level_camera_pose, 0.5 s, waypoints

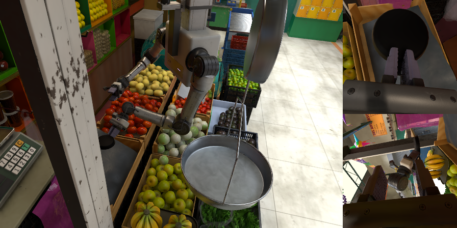R -348 867 1351, -26 0 -97, 0 100 0, 50. L -287 925 1034, -47 59 -66, -82 0 58, 11. Base. Camera 1911, 3 59 80, 100 -5 0
R413717588474500403500600500050 L428731509453559434418500558011 B500500500

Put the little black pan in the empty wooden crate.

R413728588474500403500600500050 L428742509453559434418500558000
